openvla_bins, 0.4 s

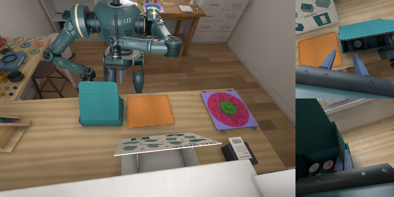R -380 27 785, 0 92 -39, -100 -2 -3, 2. L -178 -104 763, -2 94 34, -94 -13 31, 50. Base. Camera 774, 6 -59 -80

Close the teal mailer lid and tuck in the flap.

128 128 128 128 128 128 1 105 113 111 121 205 137 116 128 128 128
